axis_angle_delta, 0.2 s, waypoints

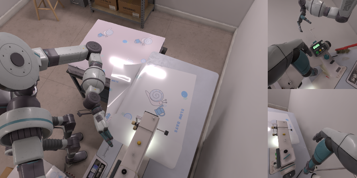R 442 -626 497, 0 0 -100, 100 0 0, 119, tips 21 -14 152, 30 130 154, 6 130 155. L 422 -318 205, 14 -68 -72, -13 71 -69, 38, tips 21 -18 153, 21 -98 154, 8 -55 93. Camera 486 -628 1303, 15 46 -88, 94 -34 -2

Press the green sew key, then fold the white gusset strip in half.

right position: 0.0 0.0 0.0
left position: -0.3 -0.5 -0.4; rotation: -0.34 -0.43 -0.84 1.6; gripper: 3.8; thumb: 0.0 0.1 0.0; index: -0.1 0.1 0.0; middle: 0.0 0.0 0.0
